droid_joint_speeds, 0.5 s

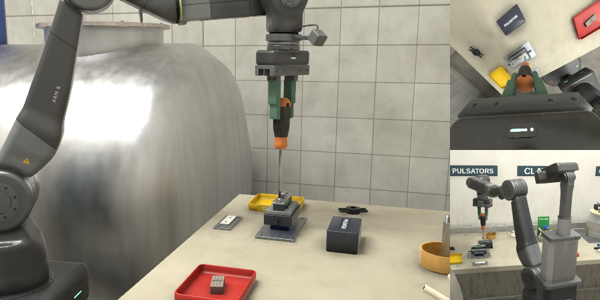R joints -23 31 54 0 95 -122, 582 148 252, -1 0 -100, -58 -82 0, 31. Torso joints 318. Camera 661 -903 367, -18 97 -18, 98 18 0

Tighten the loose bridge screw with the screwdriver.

[-0.01, 0.00, 0.03, -0.01, -0.02, -1.23, 0.86, 0.000]
